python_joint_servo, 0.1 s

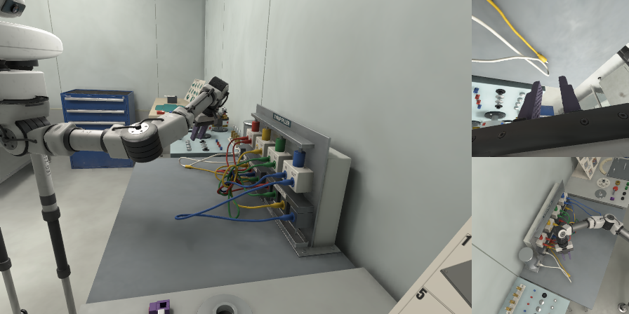R joints 8 90 -68 80 114 -103 -67, 652 344 966, -40 24 -89, -55 -84 2, 28. Torso joints 539. Base. Camera 926 -680 1240, -10 94 -32, 99 13 5
arm.servo_j([0.138, 1.576, -1.191, 1.400, 1.989, -1.801, -1.162])
arm.gripper.move(0.028)
torso.move(0.539)
base.move(0.000, 0.000, 0.000)

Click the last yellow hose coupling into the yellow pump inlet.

arm.servo_j([0.059, 1.566, -1.283, 1.388, 1.997, -1.796, -1.351])
torso.move(0.538)
